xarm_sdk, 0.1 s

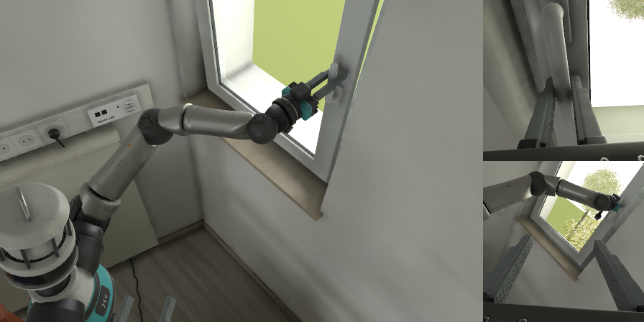R 257 -83 1528, 15 99 -7, 91 -11 41, 80. L 622 435 1611, 75 64 16, -65 76 3, 18. Camera 426 -289 2235, -2 59 -80, 100 4 0
right.set_servo_cartesian([256.6, -83.1, 1527.8, 99.7, -65.4, 162.3])
right.set_gripper_position(850)
left.set_servo_cartesian([621.6, 434.6, 1611.5, 12.5, 80.8, 53.0])
left.set_gripper_position(194)

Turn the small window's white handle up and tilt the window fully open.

right.set_servo_cartesian([256.5, -84.0, 1528.2, 99.7, -65.4, 162.3])
left.set_servo_cartesian([611.2, 420.3, 1610.1, 11.5, 78.7, 51.5])
left.set_gripper_position(0)
